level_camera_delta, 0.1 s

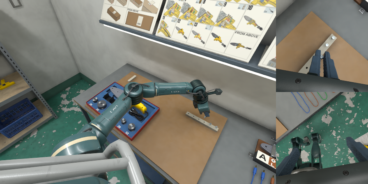R 319 402 -115, 0 100 0, 46 0 -89, 110. L 357 648 465, 46 88 -8, -19 1 -98, 9. Base. Camera 1561, -3 71 71, 100 4 0

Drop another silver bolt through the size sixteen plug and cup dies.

R500500500 L457483509499504501492 B500500500
